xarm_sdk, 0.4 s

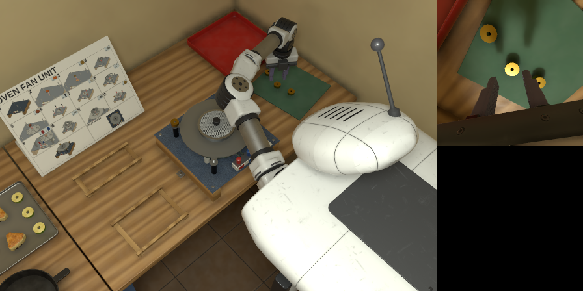R 700 -442 67, 0 0 -100, -56 -83 0, 38. Base. Camera -26 486 1311, 42 -37 -83, -66 -75 0
arm.set_servo_cartesian([699.7, -442.1, 66.8, -179.9, 0.2, -34.0])
arm.set_gripper_position(297)
base.move(0.0, 0.0, 0.0)

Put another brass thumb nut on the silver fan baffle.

arm.set_servo_cartesian([699.8, -447.2, 46.0, -179.9, 0.2, -33.9])
base.move(0.1, -0.1, 0.0)
